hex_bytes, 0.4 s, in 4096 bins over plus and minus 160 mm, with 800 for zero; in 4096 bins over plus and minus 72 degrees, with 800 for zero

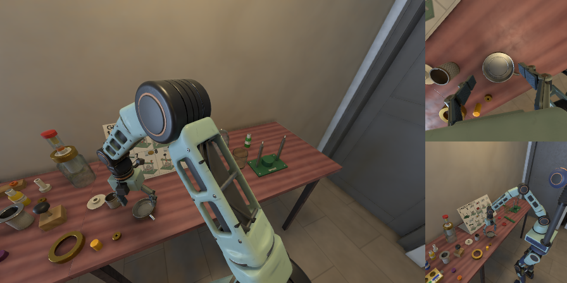R -310 596 362, 0 100 0, 100 0 -1, 114. Base. Camera 1574, 0 60 80, 100 0 0

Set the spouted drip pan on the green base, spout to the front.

80D8499668008008002C8800800800
